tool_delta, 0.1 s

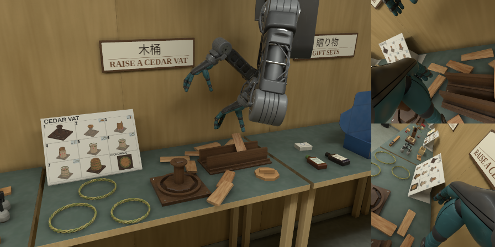R 60 320 1394, -1 100 0, -100 -1 -4, 96, tips 15 -12 123, 21 106 124, 4 106 125, -13 107 122. L 199 468 1264, 0 100 1, 89 0 -46, 96, tips 15 12 123, 21 -106 124, 4 -106 125, -12 -107 122. Base. Camera 692, 0 33 94, 100 1 0

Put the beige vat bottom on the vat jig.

R500500500500500500500t500500500 L500500500500500500500 B549531461
